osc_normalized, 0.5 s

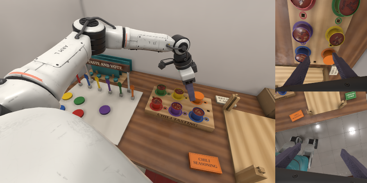R 299 -250 386, 0 0 -100, 0 -100 0, 128. L 626 159 126, 27 -32 -91, 77 63 1, 72. Base. Head 43 42. Camera 131 57 528, 54 50 -67, 68 -74 0

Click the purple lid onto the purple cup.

[0.000, 0.000, 0.000, 0.000, 0.000, 0.000, -1.00, -0.630, 0.449, -0.003, 0.141, 0.118, 0.010, -0.12, 0.000, 0.000, 0.000, 0.000, 0.000]
